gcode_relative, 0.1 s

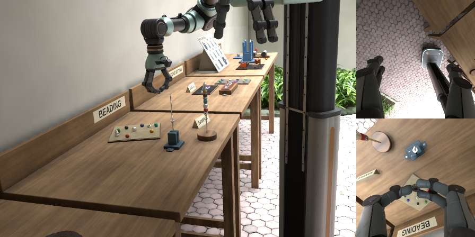R 287 -350 196, 0 0 -100, 96 28 0, 6, tips 0 -14 129, 12 9 130, -12 9 130. L 411 361 448, 0 0 -100, 0 -100 0, 126, tips 0 75 145, 12 -74 147, -12 -74 147. Base. Camera 819 946 501, -41 -87 -28, -90 44 -7

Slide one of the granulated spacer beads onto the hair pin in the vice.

T1 G91 G1 X-0.8 Y5.4 Z2.2 A-0.1 B-0.3 C-0.3 S3.8
T1 M100 (middle) 0.0 -1.3 -0.9
